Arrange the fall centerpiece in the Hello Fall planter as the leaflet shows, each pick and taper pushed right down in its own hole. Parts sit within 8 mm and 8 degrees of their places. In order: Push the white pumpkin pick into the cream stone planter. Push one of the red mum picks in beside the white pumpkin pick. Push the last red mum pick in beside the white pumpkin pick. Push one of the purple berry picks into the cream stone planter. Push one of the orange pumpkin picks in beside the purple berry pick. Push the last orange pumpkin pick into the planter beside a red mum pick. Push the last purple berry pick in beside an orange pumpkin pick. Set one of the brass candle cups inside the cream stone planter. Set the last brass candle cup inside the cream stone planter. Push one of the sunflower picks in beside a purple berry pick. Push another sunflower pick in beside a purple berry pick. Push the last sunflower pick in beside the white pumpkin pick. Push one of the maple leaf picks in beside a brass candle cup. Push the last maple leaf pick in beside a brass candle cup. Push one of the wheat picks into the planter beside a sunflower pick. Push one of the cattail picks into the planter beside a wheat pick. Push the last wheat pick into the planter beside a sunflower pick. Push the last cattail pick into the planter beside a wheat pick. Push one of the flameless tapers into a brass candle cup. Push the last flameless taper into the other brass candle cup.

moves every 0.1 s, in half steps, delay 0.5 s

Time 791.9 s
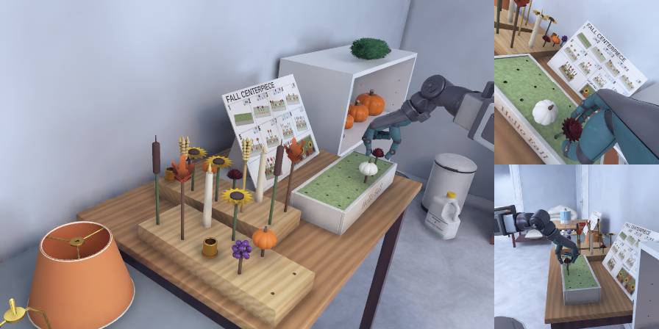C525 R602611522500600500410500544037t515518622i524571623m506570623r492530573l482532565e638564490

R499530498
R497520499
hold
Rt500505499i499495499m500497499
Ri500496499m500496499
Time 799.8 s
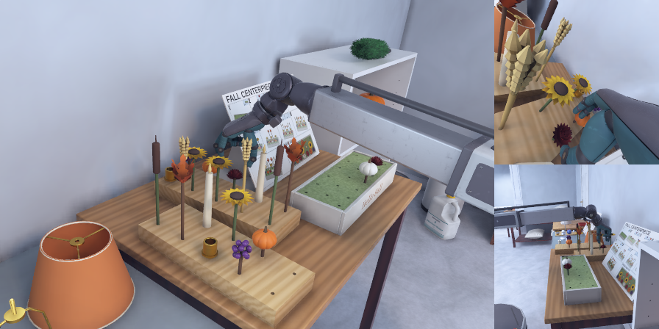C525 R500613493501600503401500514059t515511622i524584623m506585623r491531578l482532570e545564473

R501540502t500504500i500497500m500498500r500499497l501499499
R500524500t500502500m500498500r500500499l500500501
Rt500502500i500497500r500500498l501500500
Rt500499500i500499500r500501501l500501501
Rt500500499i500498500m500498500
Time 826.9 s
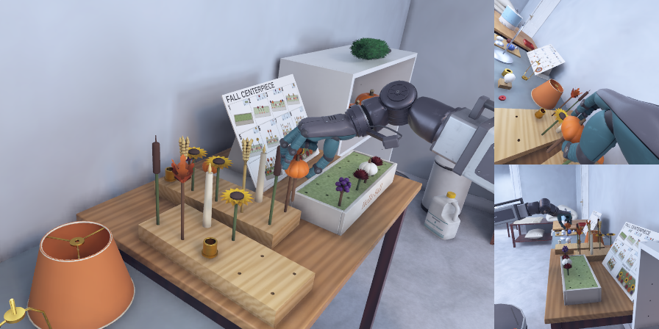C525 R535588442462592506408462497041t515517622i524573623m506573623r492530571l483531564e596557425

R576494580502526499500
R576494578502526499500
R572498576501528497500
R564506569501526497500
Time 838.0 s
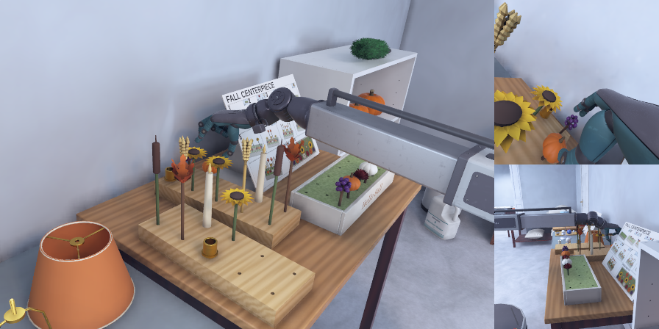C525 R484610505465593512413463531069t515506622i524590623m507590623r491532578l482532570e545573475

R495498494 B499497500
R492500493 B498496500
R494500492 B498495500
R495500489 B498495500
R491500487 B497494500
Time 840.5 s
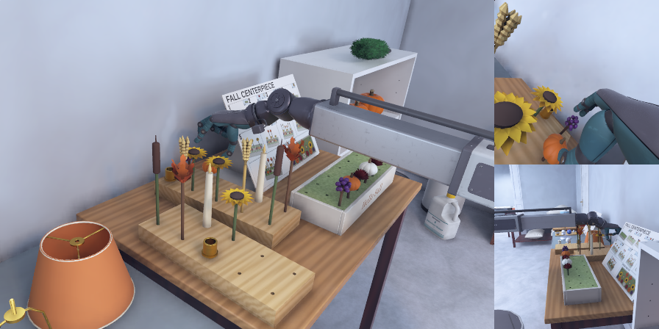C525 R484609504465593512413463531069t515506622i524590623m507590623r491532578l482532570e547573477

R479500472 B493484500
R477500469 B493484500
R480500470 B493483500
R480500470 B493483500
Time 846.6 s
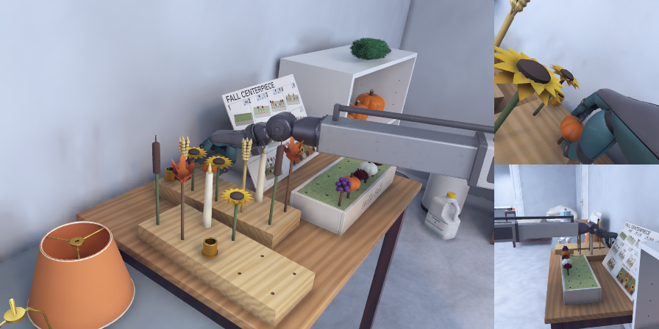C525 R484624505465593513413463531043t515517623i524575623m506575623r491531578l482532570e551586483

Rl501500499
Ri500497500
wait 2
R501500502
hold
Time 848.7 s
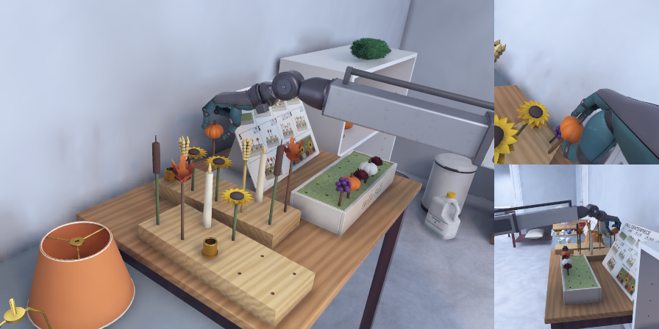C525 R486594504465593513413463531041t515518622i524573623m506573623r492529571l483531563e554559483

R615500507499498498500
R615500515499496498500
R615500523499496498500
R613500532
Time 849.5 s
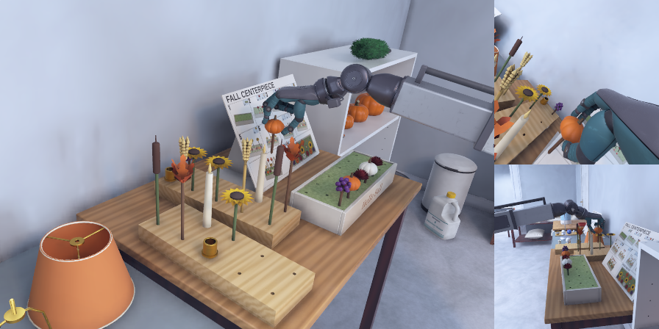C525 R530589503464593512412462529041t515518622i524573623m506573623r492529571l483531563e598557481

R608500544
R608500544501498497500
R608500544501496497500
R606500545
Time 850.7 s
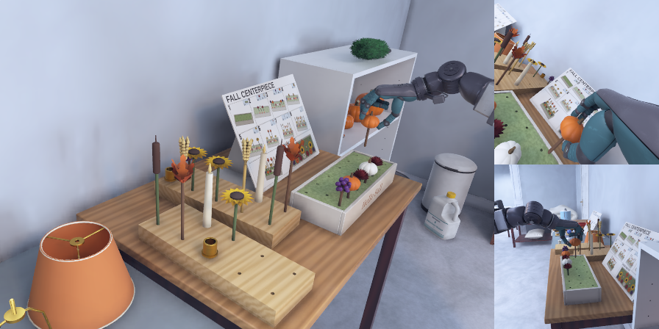C525 R599588529463593509410462524041t515518622i524573623m506573623r492529571l483531563e659557501

R498552501
R500532500
hold
hold
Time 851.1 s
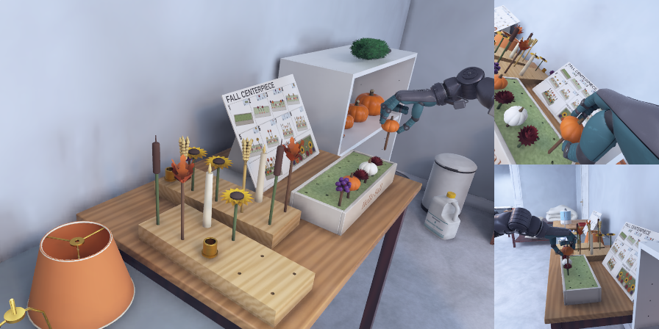C525 R612594534463592509410462523041t515518622i524573623m506573623r492529571l483531563e667562504

hold
hold
hold
hold
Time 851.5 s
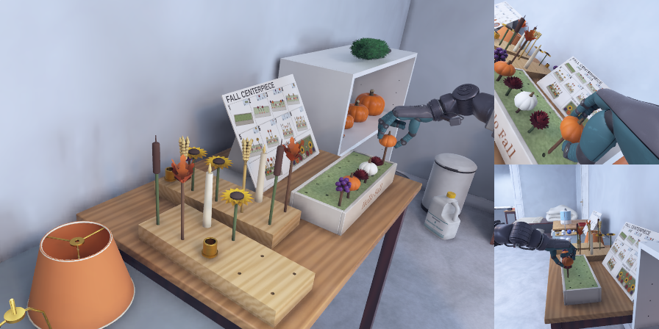C525 R613605534463593509410462523041t515518622i524573623m506573623r492529571l483531563e667570504

R496502500
hold
R496500500
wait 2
R496508497
R495516494t501504500m500497499
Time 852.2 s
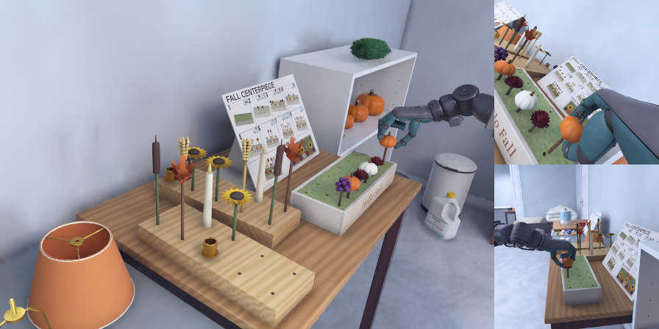C525 R613605534464593509410462523041t515518622i524573623m506573623r492529571l483531563e667570504

R492518497
R492514502
R492512506t500506499i500498500
R492512506
R493514504
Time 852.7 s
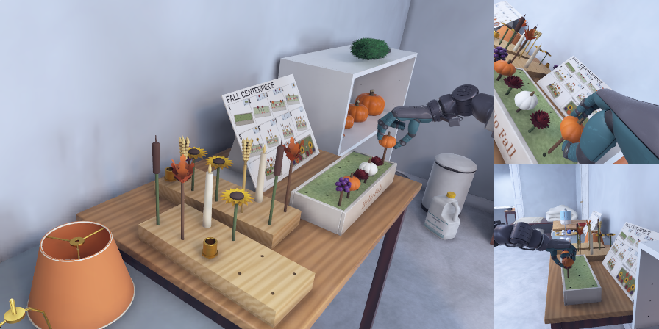C525 R612606534464593509410462523041t515518622i524573623m506573623r492529571l483531563e667571503

R493512504
R495508503
hold
hold
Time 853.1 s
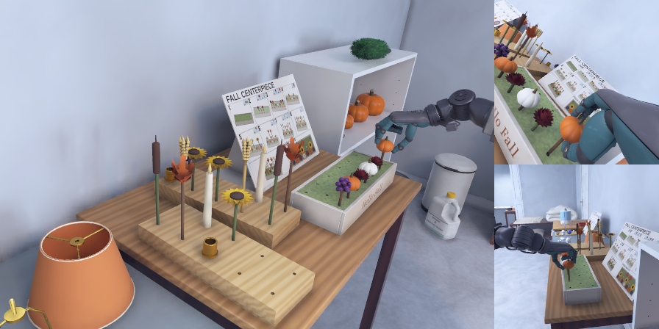C525 R611609534463593509410462523041t515517622i524573623m506573623r492529571l483531563e666574504

hold
hold
R499514498
R501528497
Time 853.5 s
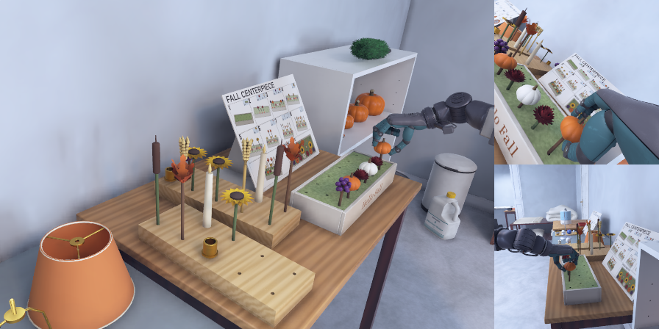C525 R610611535464593509410463523040t515518622i524573623m506573623r492529571l483531563e665575505

R501536497
R499532498
R499520498
hold
R498504501
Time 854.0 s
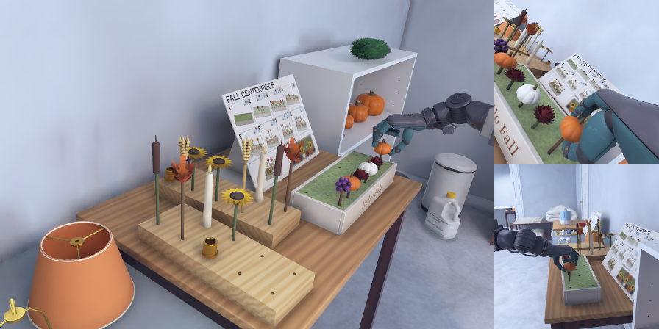C525 R610612535464593509410462523040t515518622i524573623m506573623r492529571l483531563e665576505

hold
hold
R498500501
hold
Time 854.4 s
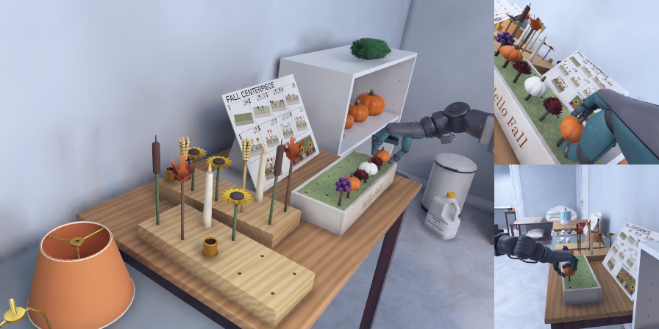C525 R611618534463593509410462523040t515518622i524573623m506573623r492529571l483531563e666581504

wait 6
Rt500503500m500498500r500500499
Rt500501500i500499500m500499500
Rt500499500i500501500m500501500r499500500
Rr499500500
Rt500499500i500501500m500501500r500500499
Rt500499500i500502500m500501500r500500499
Rt500497500i500504500m500504500
Rt500494500i500509500m500508500r500500502l500500502
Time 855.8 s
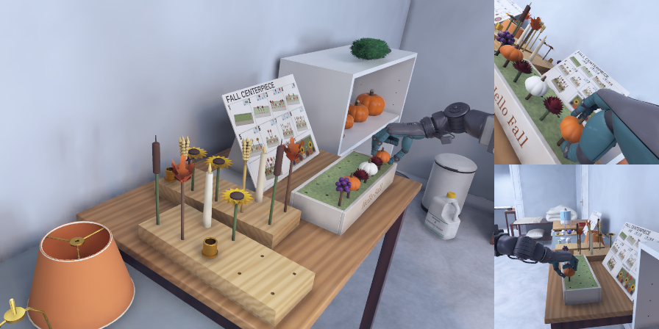C525 R611618534463593509410462523041t515517622i524574623m506573623r492530571l483531563e666580504

Rt500491500i500511500m500511500r500501503l500500504
Rt500491500i499510500m500511500r500501503l500501506
Rt500495500m500507500r500501503
Rt500499500r500501503
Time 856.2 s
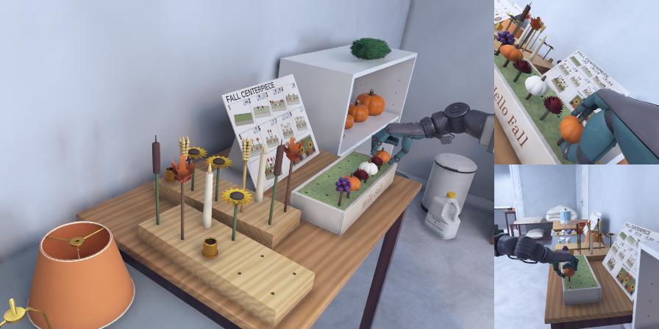C525 R611618534464593509410462523046t515515622i524576623m506576623r492530571l483531563e666581504

Rl500501502
Rl500501502
hold
hold
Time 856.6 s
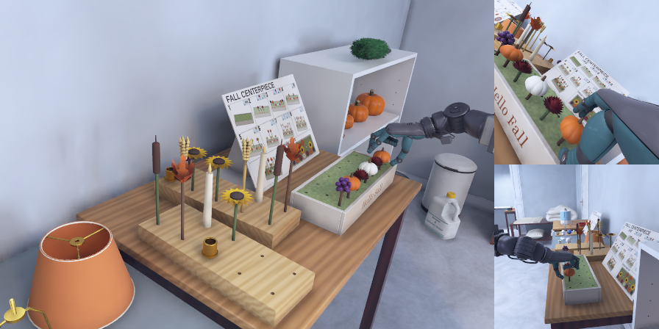C525 R611618534464593509410462523068t515506622i524589623m506588623r492531576l482531568e666581504

R497498499
R497492499e500492500
R498480501e500480500
R498468501e500468500
R498458501e500458500
R499450498e502450499
R499448498e502448499
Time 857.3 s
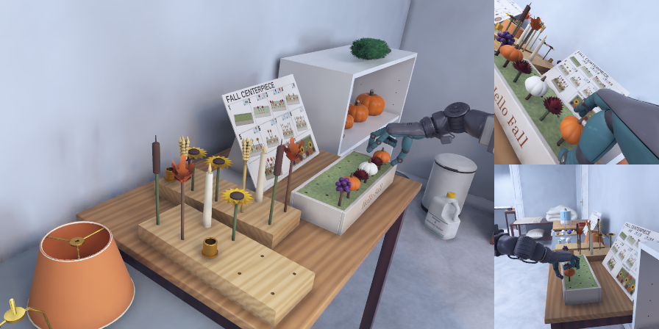C525 R611617534464593509410462523068t515506622i523589623m506589623r492531578l482532570e666580504

R497452499e500452500
R498454501e500454500
R498460501e500460500
R498462501e500462500
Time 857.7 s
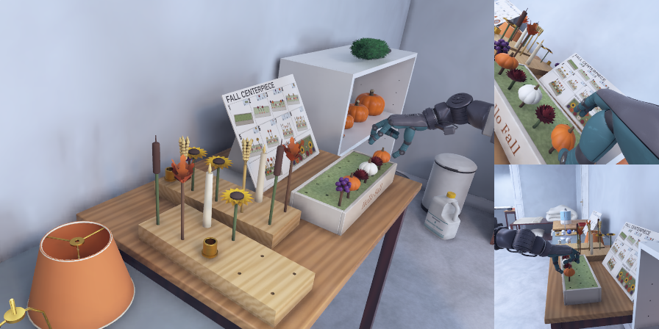C525 R611608534464593509410462523068t515506622i523589623m506589623r492531578l482532570e666571504

R497462499e500462500
R497462499e500462500
R497464499e500464500
R498468501e500466500
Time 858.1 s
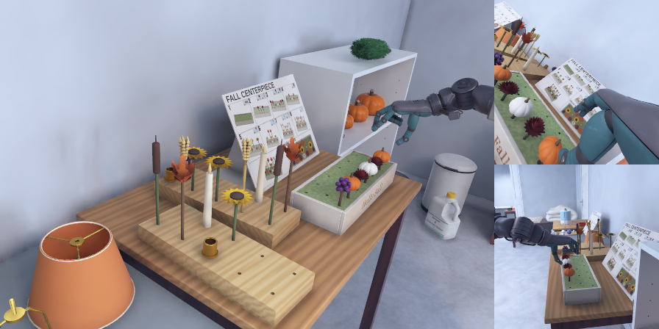C525 R611599534464593509410462523068t515506622i523589623m506589623r492531578l482532570e666561504

R498462501e500460500
R497456499e500456500
R497460499e500460500
R497472499e500470500
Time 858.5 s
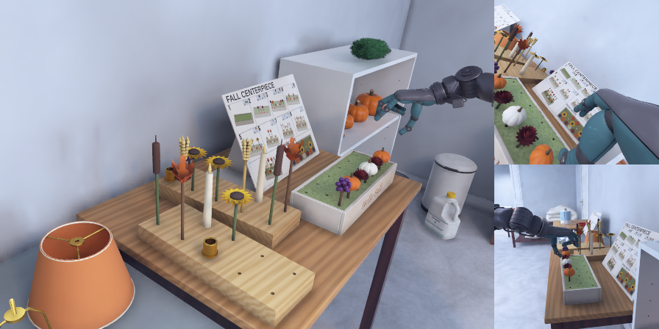C525 R611591534464593509410462523068t515506622i523589623m506589623r492531578l482532570e666554504

R498486501e499482503
hold
hold
hold
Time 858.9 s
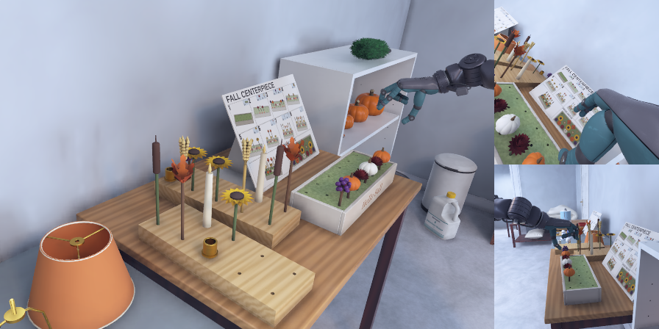C525 R611582534464593509410462523068t515506622i523589623m506589623r492531578l482532570e666545504

hold
hold
B503502500
B509507500
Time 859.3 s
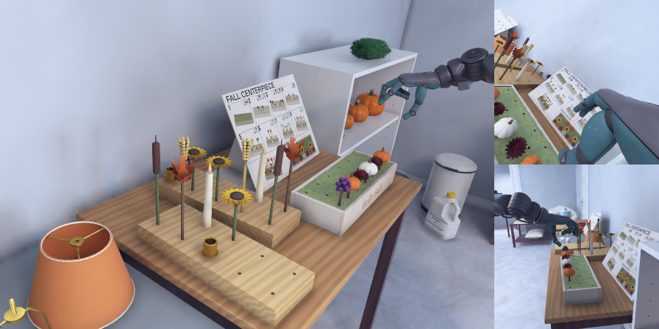C525 R611581534464593509410462523068t515506622i523589623m506589623r492531578l482532570e666543504

B518514500
B527521500
R494500496 B534527500
B541532500
B546536500
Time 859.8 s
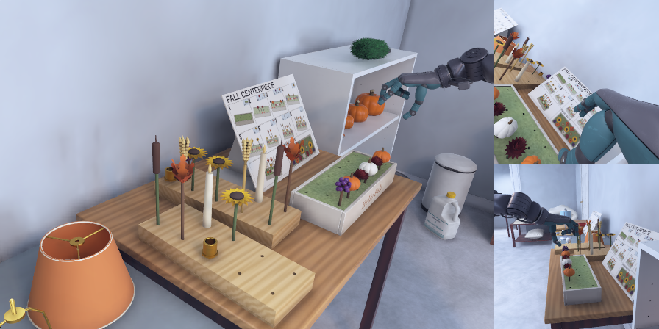C525 R610580534463593509410462523068t515506622i523589623m506589623r492531578l482532570e664543503

B551540500
B554543500
B555543500
B553542500
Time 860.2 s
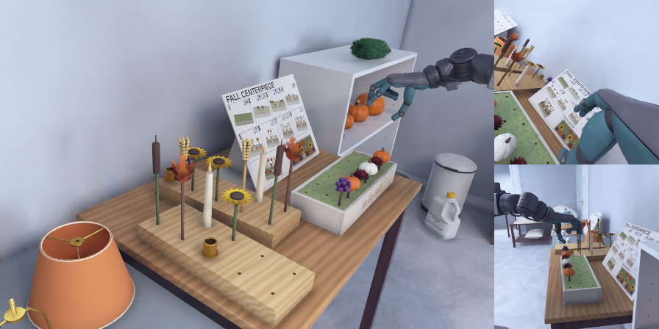C525 R599581528464593509410462523068t515506622i523589623m506589623r492531578l482532570e653543498

B551540500
B549538500
B545535500
B538530500
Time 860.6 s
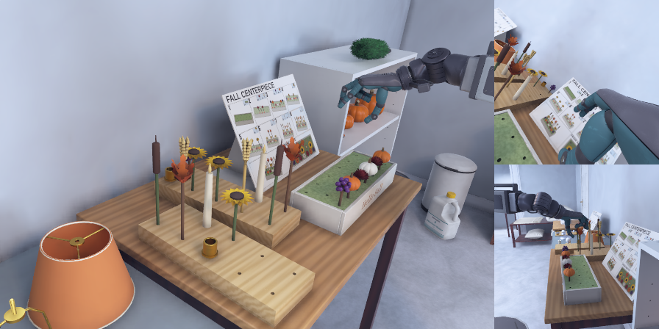C525 R571581514464593509410463523068t515506622i523589623m506589623r492531578l482532570e623543483

B530524500
B522517500
B514511500
hold
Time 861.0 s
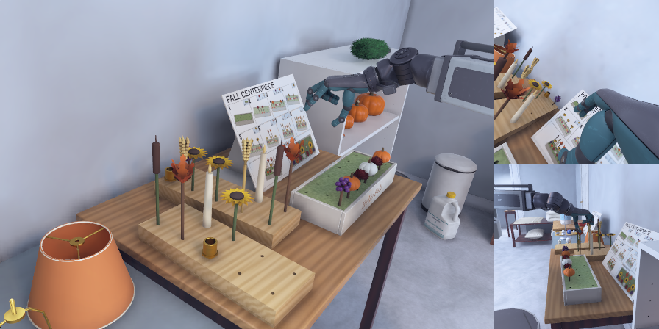C525 R548580502464593509410462523068t515506622i523589623m506589623r492531578l482532570e600543471

hold
hold
hold
hold
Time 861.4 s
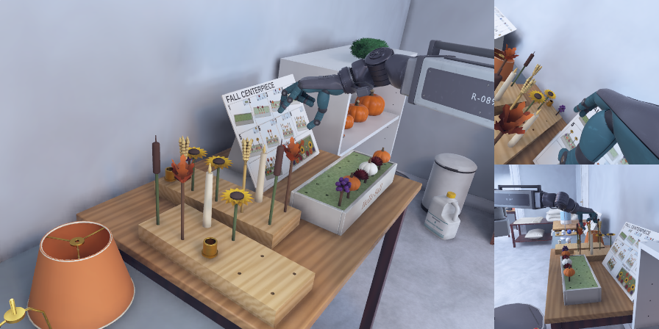C525 R535581495464593509410463523068t515506622i523589623m506589623r492531578l482532570e590543466

R496482500
R489464501t500502500m500498500
R471468501t500505500i500497500m500495500
R451486500499504498500i500493500
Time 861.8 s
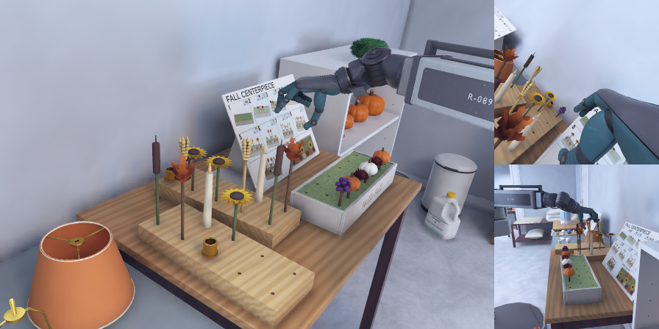C525 R534580495464593509410462523068t515506622i523589623m506589623r492531578l482532570e589543465

R432506503496514493500i500496500m500495500
R419518503492522488500t500502500i500496500m500495500
R408528504491526487500i500497500
R399536504493526486500t500502500
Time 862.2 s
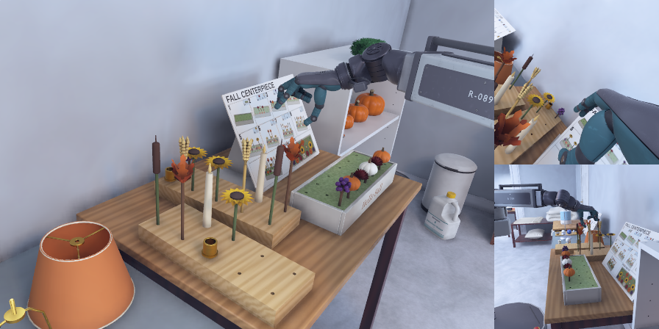C525 R533576495464593509410463523066t515507622i523589623m506588623r492531578l482532570e587539465

R393542505493524486500t500503500
R395542509494524488500t500503499i500498500m500497499r500499498l500500499
R397540514493528486500t500500499i500499500m500499500r499500500l500500501
R398540520490530485500t500501500l500500501
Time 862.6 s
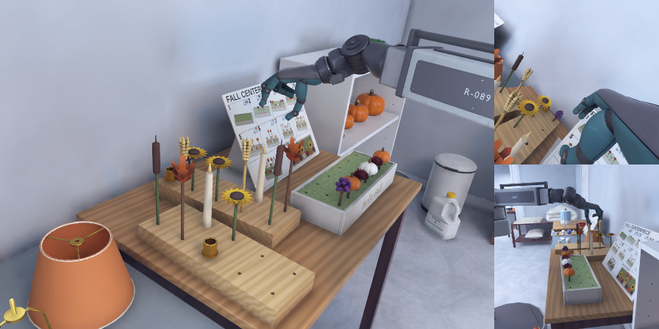C525 R519578496471595509411469534055t515512622i523583623m506581623r492531578l482532570e570538464

R401542530491526487500t500503500i500498500m500499500r500500498l501500499
R407542543494522488500t500501500i501500500m500501500r500500499l501500500
R415542559494522488500i500501500r501500500
R428540570495520489500i500501500r500500501
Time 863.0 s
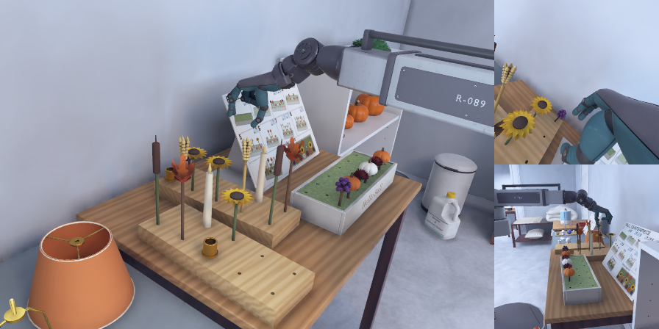C525 R498586497482598507416481551050t515515622i523580623m506579622r492531578l482532570e545542464

R447546567495518491500
R465552551496514493500
R483554529
R494546510
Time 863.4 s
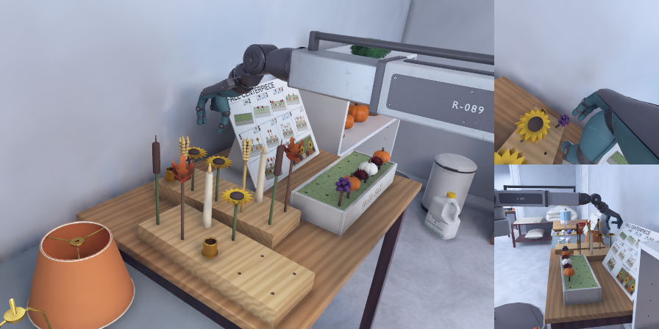C525 R480594503492600503424492565048t515516622i524579623m506579623r491531577l482532570e526545469

R499528503
R500510500
hold
hold
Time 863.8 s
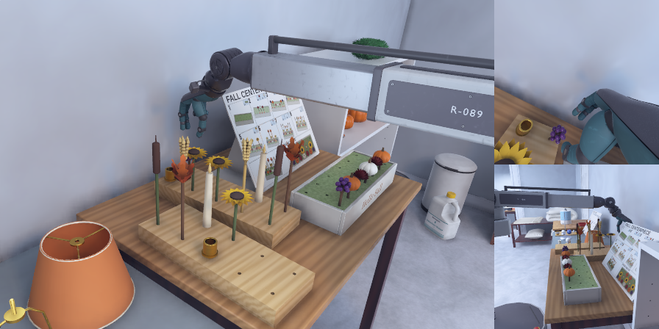C525 R468605516500600499434501575049t515516622i524580623m506580623r491531578l482532570e508553482

hold
R497516499
R497532499i500498500m500498500
R497540499i500499500m500499500
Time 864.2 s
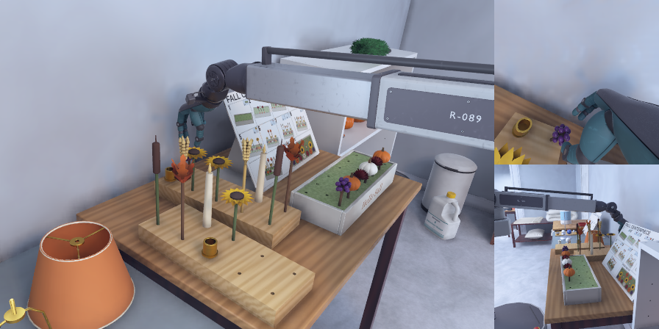C525 R468610517500600499434500575049t515515622i524580623m506580623r491531578l482532570e508557482

R499538498t500502500i500499500m500499500r500500498l500500499
R499534498t500500501i500499500m500499500r500500499l500500501
R498526501t500503500i500498500m500498500
R498516501t500502500r500499499l501500500
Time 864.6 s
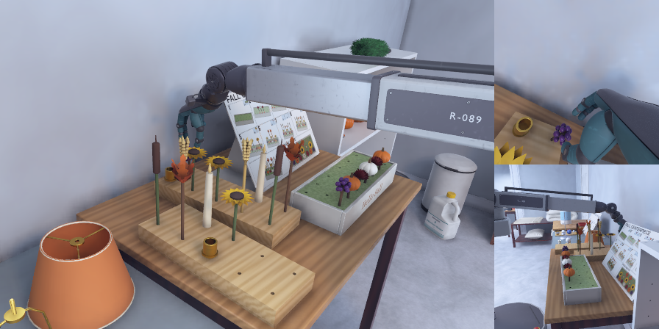C525 R468613517500600500434500575049t515515622i524579623m506580623r491531578l482532570e508559482

R500506500t499500500r499500500l501501500
Rt500499500r499500500
Rt500502500i500498500m500499500r500500498l501500499
Rt500501500r501500500l500500501
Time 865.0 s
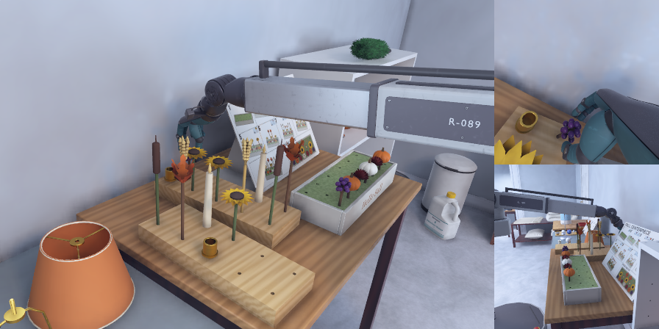C525 R468620517500600500434500575047t515516622i524578623m506578623r491531578l482532570e508566482

Rt500504500i500495500m500496500
Rt500507500i500493500m500493500r500500501
Rt500510500m500490500
Rt500509500i500494500m500495500
Rt500498500i500499500
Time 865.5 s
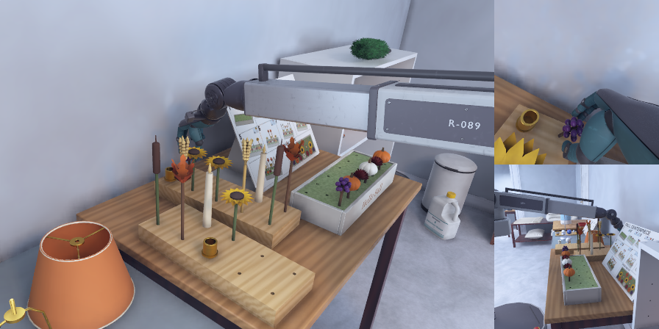C525 R468621517500600500434500575043t515518622i524576623m506576623r491531577l482532569e508566482

Rt500503498i500497499r500500498l501500499
Rr500499496l501500497
Rt501506499i500496500m500498500
Rr500499496l501500498
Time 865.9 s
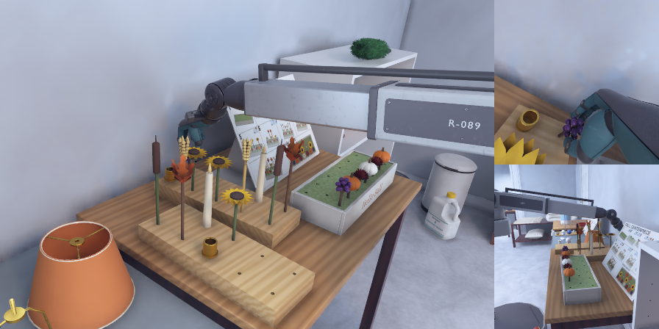C525 R468621517500600500434500575031t515524623i524570623m506569623r491531578l481532571e508566482

hold
hold
R499474498
R499446498
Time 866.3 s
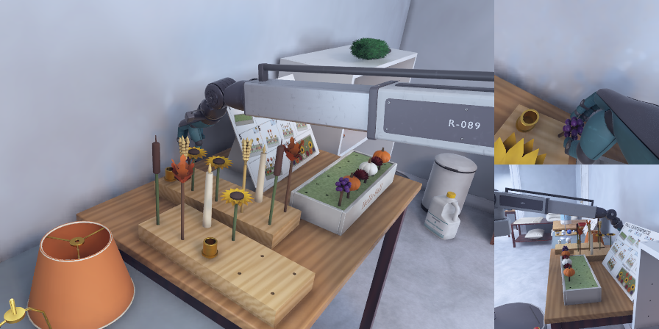C525 R468621517500600500434500575031t515523622i524570623m506569623r492531576l482532569e508566482

R500424500
R498414501
R500408500
R500406500
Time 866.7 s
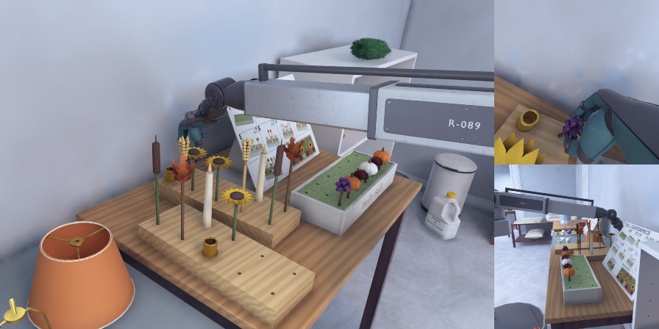C525 R468619517500600500434500575031t515523622i524569624m506568623r492530574l482532567e508565482

R500410500
R500410500
R502420499
R511434495
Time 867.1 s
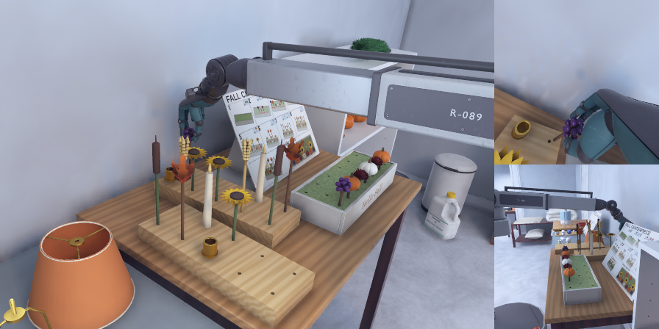C525 R468602516500600500434500575031t515523622i524569624m506568623r492530574l482532567e508549482

R533452486
R559470475
R583488465
R599498461
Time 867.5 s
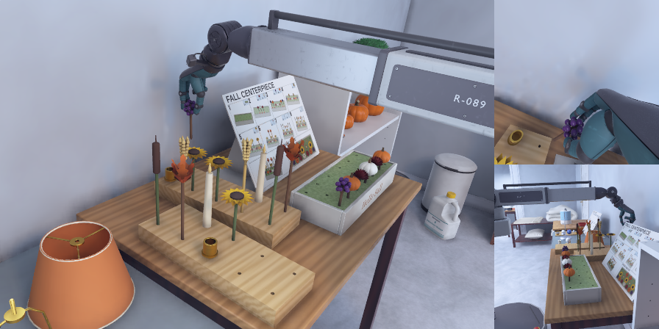C525 R468585516500600500434500575031t515523622i524569624m506568623r492530574l482532567e508537482

R607504464
R608506470
R608508479
R611508489
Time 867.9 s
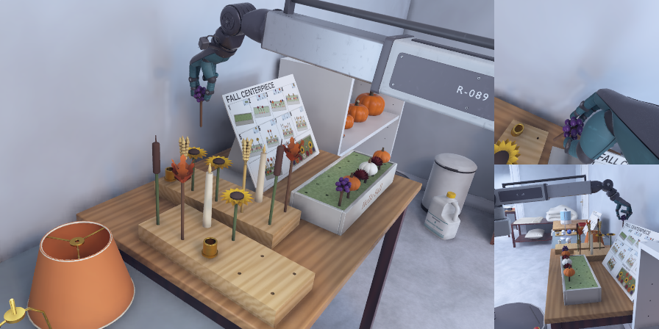C525 R477576513500600500434500575031t515523622i524569624m506568623r492530574l482532567e515528479

R613510501
R611510511
R609510521501500497500
R607508529
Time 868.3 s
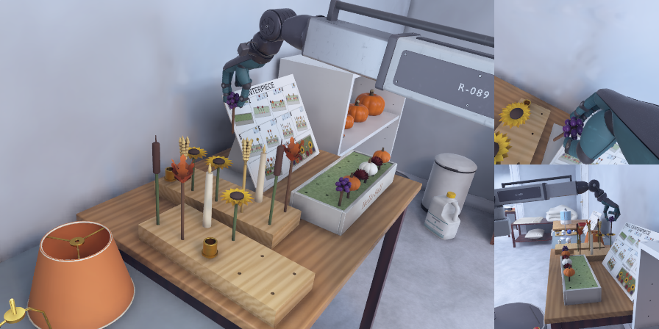C525 R502577505499600500434499575031t515523622i524569624m506568623r492530574l482532567e541529469

R606508536
R604508541
R602508542
R603508544
